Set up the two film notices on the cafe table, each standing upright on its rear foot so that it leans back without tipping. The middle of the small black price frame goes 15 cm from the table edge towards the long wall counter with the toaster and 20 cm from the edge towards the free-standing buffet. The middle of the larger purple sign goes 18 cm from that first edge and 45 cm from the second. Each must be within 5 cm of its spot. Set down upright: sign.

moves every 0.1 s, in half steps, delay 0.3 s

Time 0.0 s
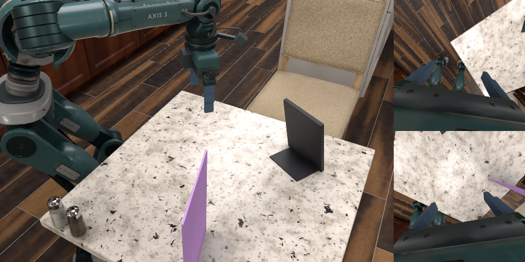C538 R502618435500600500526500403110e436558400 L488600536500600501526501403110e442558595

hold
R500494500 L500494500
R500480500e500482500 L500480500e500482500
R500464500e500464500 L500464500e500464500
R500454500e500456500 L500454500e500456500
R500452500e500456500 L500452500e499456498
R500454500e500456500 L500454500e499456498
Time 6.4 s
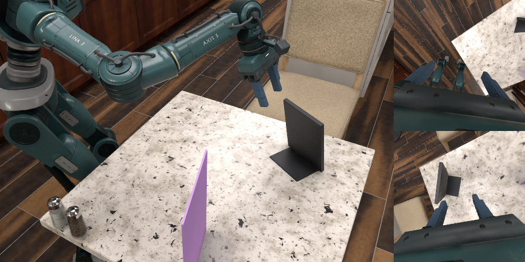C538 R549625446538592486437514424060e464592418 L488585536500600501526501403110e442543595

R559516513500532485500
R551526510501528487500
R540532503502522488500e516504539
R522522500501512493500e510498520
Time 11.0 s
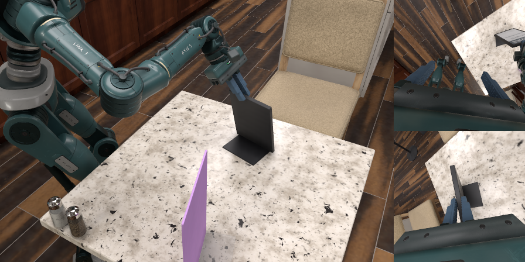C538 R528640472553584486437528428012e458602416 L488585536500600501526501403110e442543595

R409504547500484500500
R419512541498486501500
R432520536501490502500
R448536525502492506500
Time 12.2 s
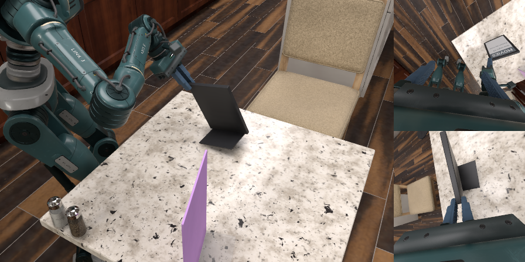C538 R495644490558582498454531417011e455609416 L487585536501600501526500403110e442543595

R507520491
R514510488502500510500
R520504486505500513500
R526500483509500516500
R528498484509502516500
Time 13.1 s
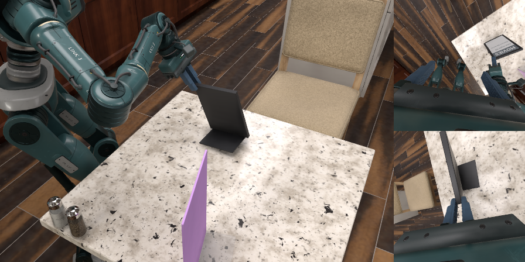C538 R501642486546589504450530419011e454604412 L488585536500600501526501403110e442543595

R509500496
hold
hold
R502500499499500498531
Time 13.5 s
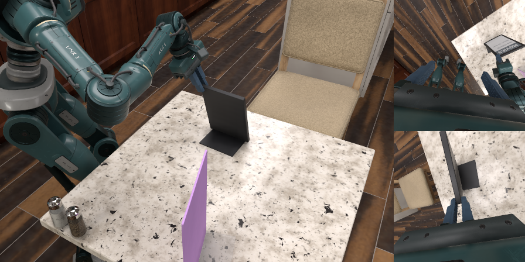C538 R505642484537592508447529421011e454602411 L488585536500600501526501403110e442543595

hold
hold
hold
hold
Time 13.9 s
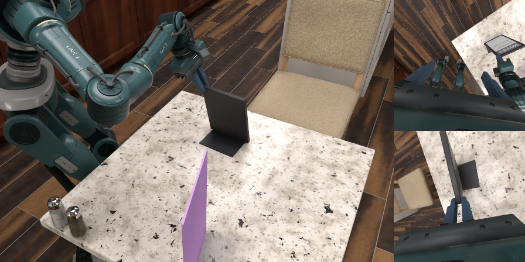C538 R505642484538592508447529421019e454602411 L488585536500600501526501403110e442543595

hold
R507506495503498501500
R522514489505496507500
R537524485508496514500
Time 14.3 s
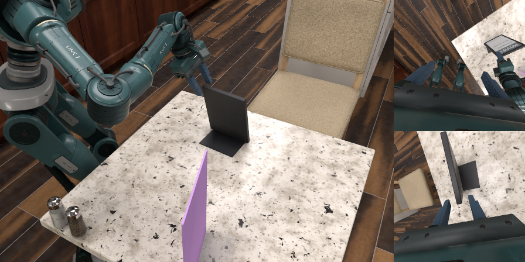C538 R505642484538592508447529420042e454602411 L488585536500600501526501403110e442543595

R548530481513494521500
R548530479513492521500
R542526481512494519500
R535520486510496513500
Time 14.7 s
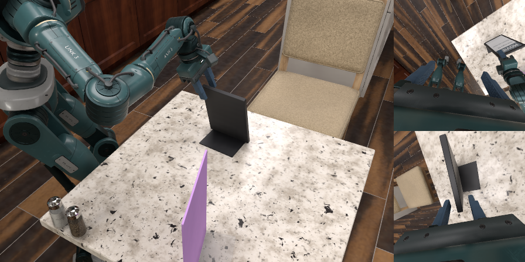C538 R511646481531594513447528420042e454602411 L488585536500600501526501403110e442543595

R526514490506498509500
R515510494503498503500
hold
hold
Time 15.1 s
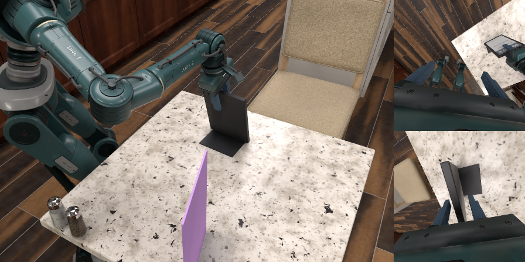C538 R520652477518596522447528420042e456603414 L488585536500600501526501403110e442543595

hold
R499500498498500501460
R500500500498500501460
R500500500500500500463
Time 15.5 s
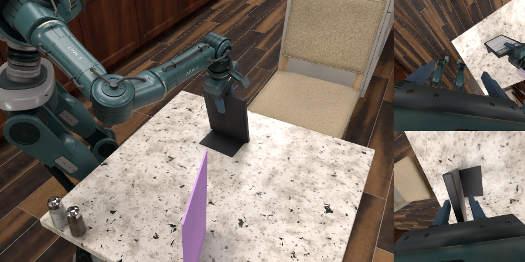C538 R521652477517596523447529420042e456604414 L488585536500600501526501403110e442543595

hold
hold
hold
hold
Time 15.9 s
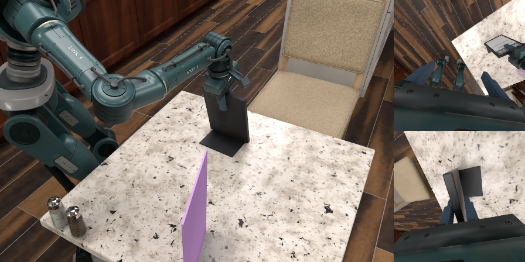C538 R521652477516596523447528420019e456604414 L488585536500600501526501403110e442543595

hold
R500494500
R500484500
R501470502
R501462502
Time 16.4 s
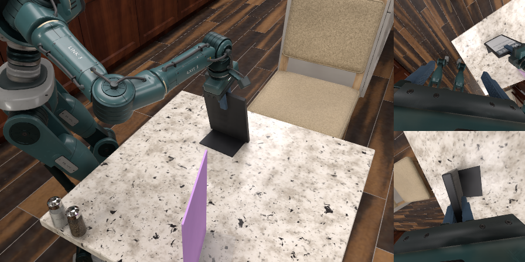C538 R521652477516596522447528420012e456604414 L488585536500600501526501403110e442543595

R500464500
hold
R500494500
hold
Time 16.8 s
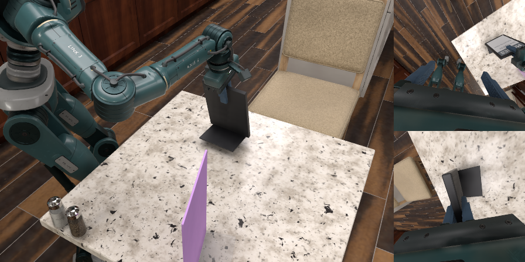C538 R521645477516596522447528420012e457602414 L488585536500600501526501403110e442543595

hold
R481498512e494494491
R458496523500498500500
R440496533500496500500
R429498537500494500500
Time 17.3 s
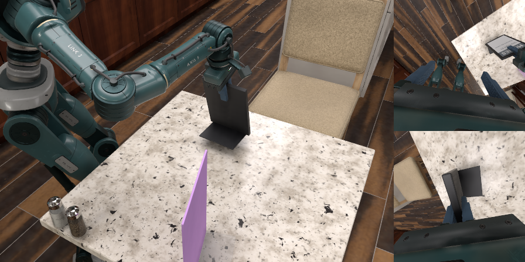C538 R519645478516596523447528420012e457601413 L488585536500600501526501403110e442543595

R425500539500494500500
R431502536501496502500
R440510533501496502500
R451518528500496500500
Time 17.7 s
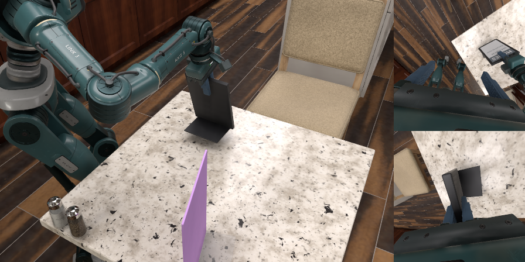C538 R505644486516596523450528418012e454601411 L488585536500600501526501403110e442543595

R469526519
R484530509
R494526502
R500518500
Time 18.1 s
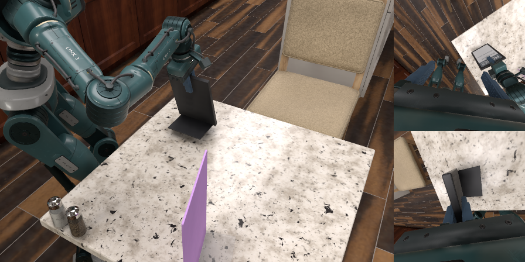C538 R494648492515596523452528417012e453604411 L488585536500600501526501403110e442543595

R500508500
hold
hold
R500498500500500500500
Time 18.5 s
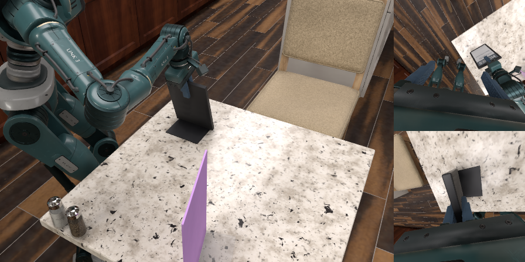C538 R493652492515596524452528417012e452606412 L488585536500600501526501403110e442543595

hold
hold
hold
R500500500500500500538
R500502500
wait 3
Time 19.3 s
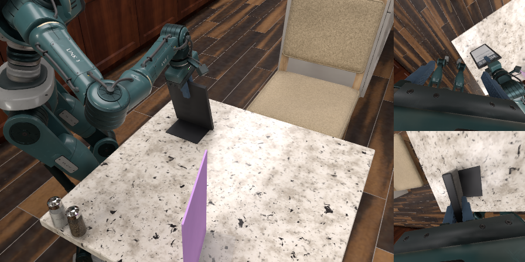C538 R493652492515596523452528417022e453606412 L488585536500600501526501403110e442543595

hold
hold
hold
hold
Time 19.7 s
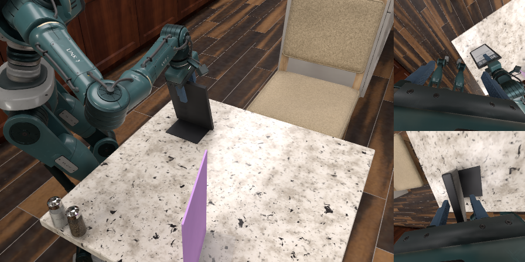C538 R493652492515596523452528417050e453606412 L488585536500600501526501403110e442543595

hold
R495472493
R491442482
R488420470500502500500
R487412458500504500500
R493420440499512503500
R497434422498520505500
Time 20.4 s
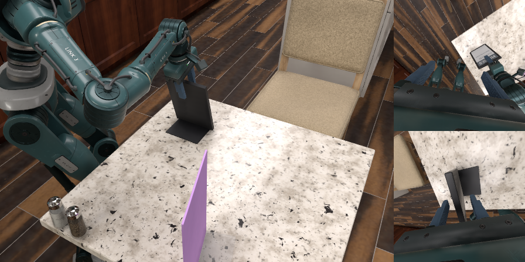C538 R492644489515596523451528417050e452601408 L488585536500600501526501403110e442543595

R502454409499524507500
R506470401499526507500
R508478396499530507500
R510480395497532508500
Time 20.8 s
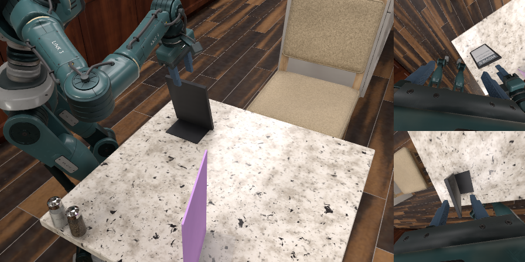C538 R491627475516597521442526423050e443589398 L488585536500600501526501403110e442543595

R510482395497532508500
R510482395497534508500
R508482396497534508500
R508482396497534508500
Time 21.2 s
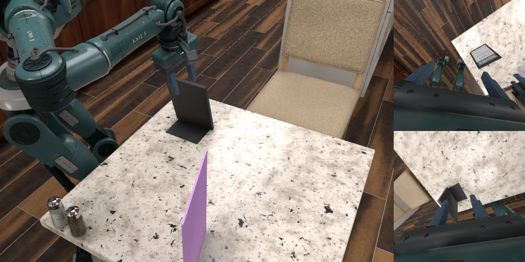C538 R492623452514598516424521438050e429575390 L488585536500600501526501403110e442543595

R508482396497536508500
R507484398497536508500e475480497
R508484396495534509500
R508482396497534508500
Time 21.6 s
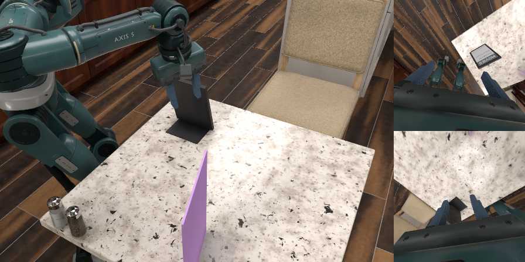C538 R494619431512599511411516457050e421567388 L488585536500600501526501403110e442543595

R508482396497534508500
R508482396496534506500
R509482398496532506500
R510482395496528506500
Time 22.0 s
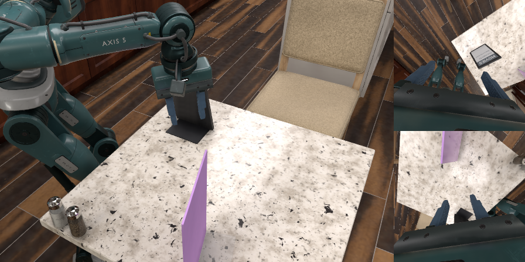C538 R495615405508600506401508486050e417563388 L488585536500600501526501403110e442543595

R510488395496526506500
R508496402496524506500
R505514427498520505500
R504530455497514503500
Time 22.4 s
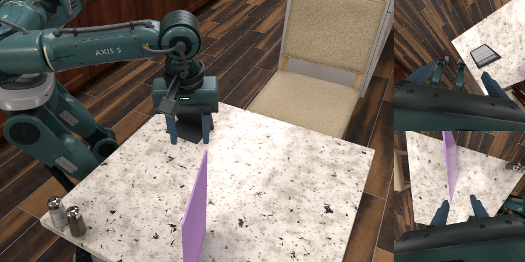C538 R497611381504600502400504509050e421566388 L488585536501600501526500403110e442543595

R504522477
R501508493
hold
hold
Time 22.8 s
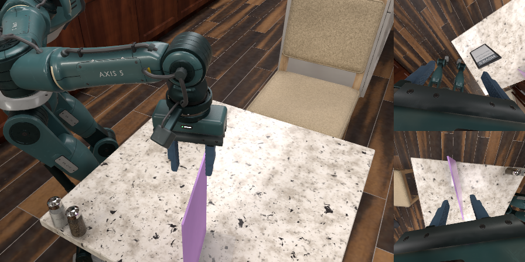C538 R497613368501600501402500522050e426571389 L488585536500600501526501403110e442543595

hold
hold
R502520499500500500492
R504542499
R503556497501502502500
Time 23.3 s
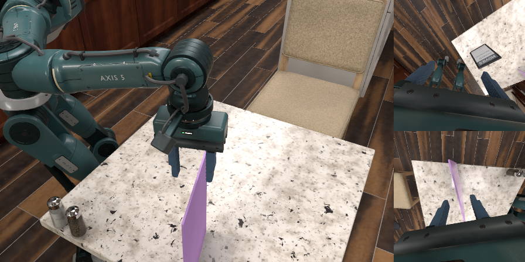C538 R497615367500600500402500522050e426571389 L488585536500600501526501403110e442543595

R503560497
R502556499
R500546500
R500532500
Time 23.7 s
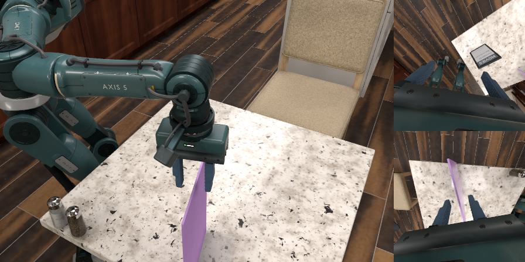C538 R498624367500600500403500523042e426572389 L488585536500600501526501403110e442543595

R500522500
R502512499
hold
hold
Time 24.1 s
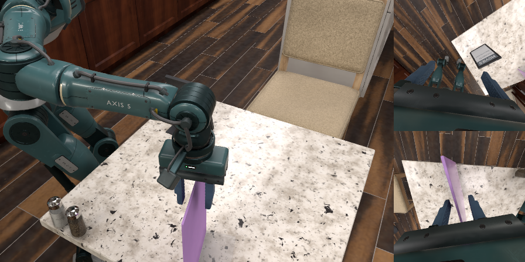C538 R498633367500600500403499523042e426572389 L488585536500600501526501403110e442543595

hold
R500500500500500500460
R500500500500500500460
R500500500500500500460
hold
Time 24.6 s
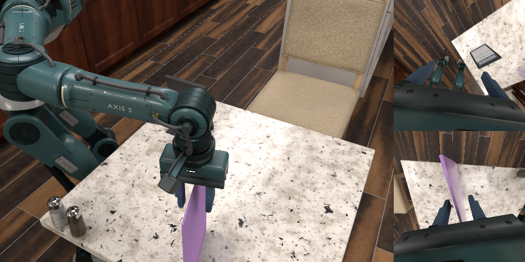C538 R498634366500600500403500523041e427573389 L488585536500600501526501403110e442543595

hold
hold
hold
hold
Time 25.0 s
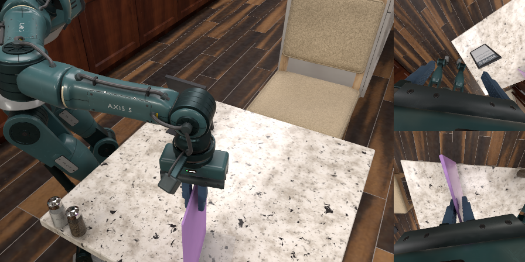C538 R498634366500600500403500523005e427573389 L488585536500600501526501403110e442543595

R500494500
R500484500
R500470500
R498460501
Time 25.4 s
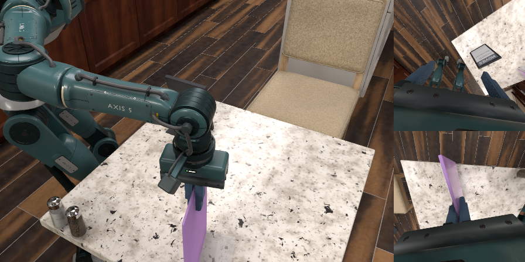C538 R498634366500600500403500523004e427573389 L488585536500600501526501403110e442543595

R498466501
R500482500
hold
hold
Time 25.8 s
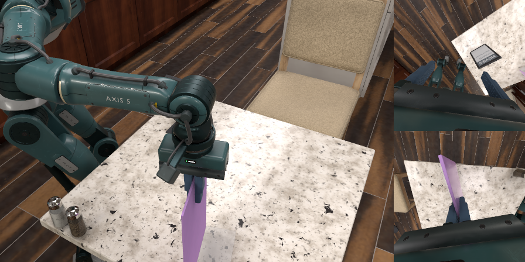C538 R498627367500600500403500523004e426572389 L488585536500600501526501403110e442543595

R489498522500502500500
R475496546500504500500
R462496567500506500500
R455498581500508500500
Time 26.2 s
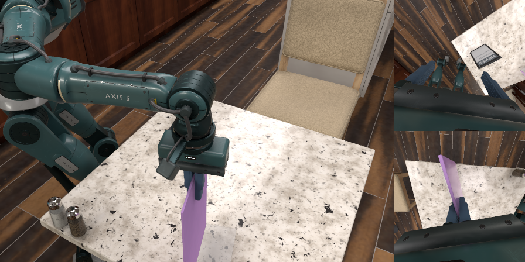C538 R497627368500600500403500523004e425570389 L488586536500600501526501403110e442543595

R451498586501510502500
R451498588501512502500e458464502
R451498588503512501500
R453496588503512501500
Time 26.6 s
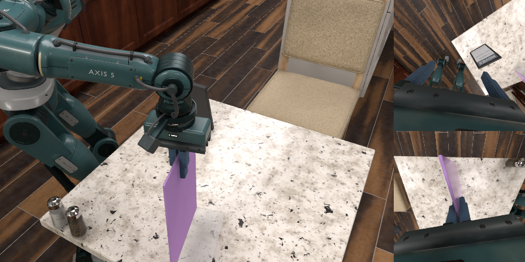C538 R488627385500600499404500529004e414557389 L488585536500600501526501403110e442543595

R453496588501512502500
R453498588500512500500
R452498586500512500500
R452498586500512500500
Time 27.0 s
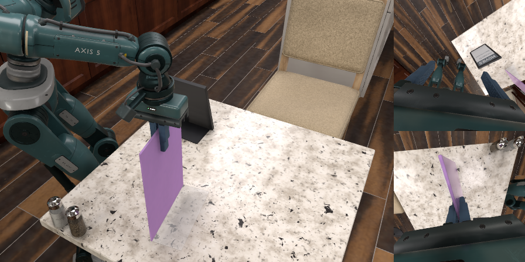C538 R478626405500600500407500538004e407550390 L488585536500600501526501403110e442543595

R454500585501512502500
R456502580503510501500
R463510569502508499500
R469518558500506500500
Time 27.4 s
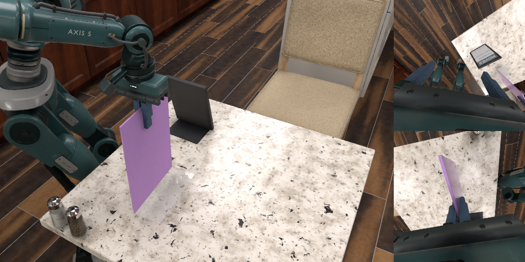C538 R468626424500600500411500546004e404547391 L488585536500600501526501403110e442543595

R480526540
R490532523
R495528509
R497520503
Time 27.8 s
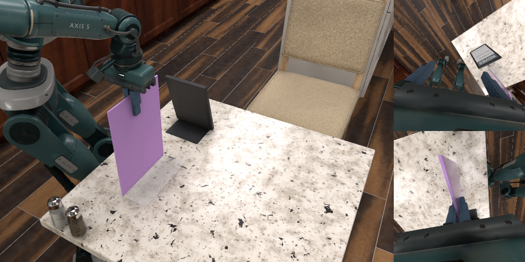C538 R461630437500600500414500550004e407548391 L488585536500600501526501403110e442543595

R500510500
hold
hold
hold
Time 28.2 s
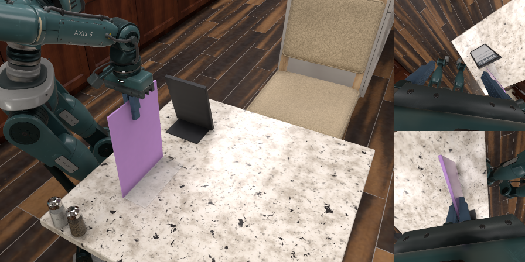C538 R460634438501600501414500550004e409549390 L488585536501600501526501403110e442543595

R500500500500500500500
hold
hold
hold
R500498500
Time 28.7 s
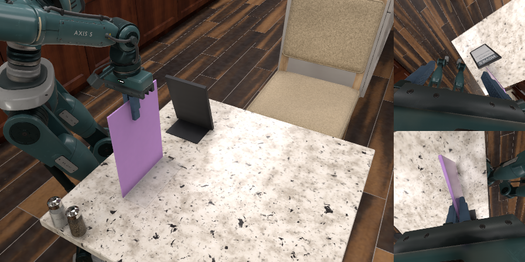C538 R460634438501600501414500550004e409549390 L488585536500600501526501403110e442543595

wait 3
R500500500500500500540
R500500500500500500540
R500500500500500500538
hold
hold
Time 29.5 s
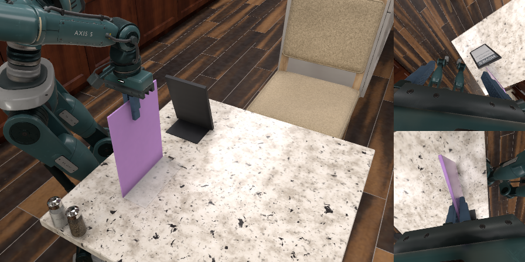C538 R460634438501600501414500550013e409549390 L488585536500600501526501403110e442543595

hold
hold
R500490500
R499472498498500501500
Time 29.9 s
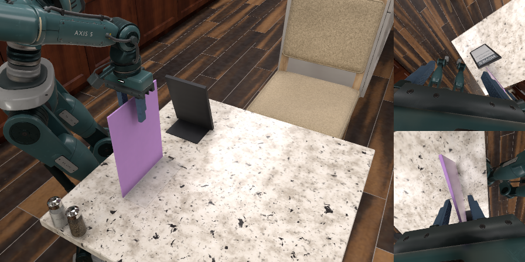C538 R460634438501600501414500550046e409549390 L488585536500600501526501403110e442543595

R499450498
R500428500
R500416500
R498414501501500502500
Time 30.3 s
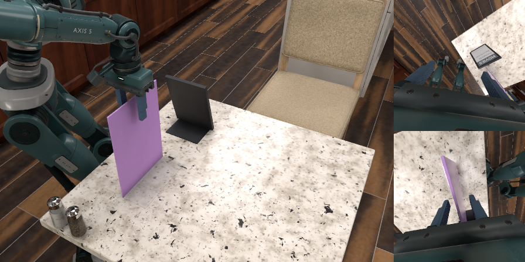C538 R460629438500600500414500550046e407547391 L488585536500600501526501403110e442543595

R499420503
R501428502
R500440500e496502500
R500452500
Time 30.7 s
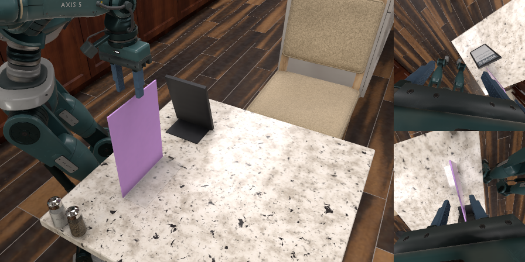C538 R460611438500600500414500550046e401544392 L488585536500600501526501403110e442543595

R500470500
hold
hold
hold
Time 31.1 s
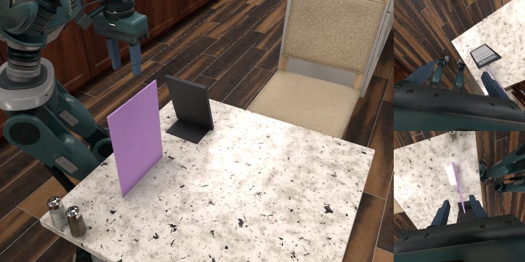C538 R460599438500600500414500550046e400544392 L488585536500600501526501403110e442543595

hold
hold
hold
hold
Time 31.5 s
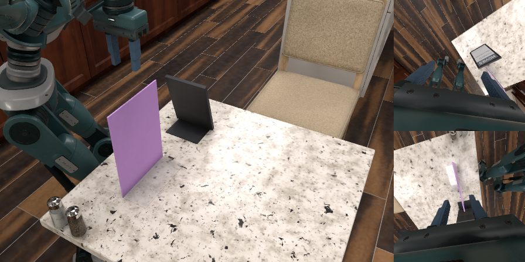C538 R460598438500600500414500550046e400544392 L488585536500600501526501403110e442543595

hold
hold
hold
hold
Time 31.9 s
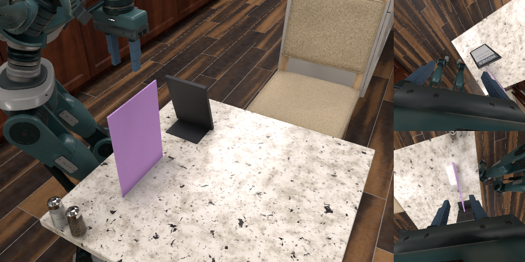C538 R460598438500600500414500551046e400544392 L488585536500600501526501403110e442543595

hold
hold
hold
hold
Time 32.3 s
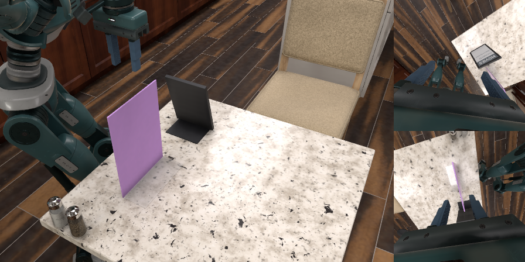C538 R460598438500600500414500550046e400544392 L488585536500600501526501403110e442543595

done
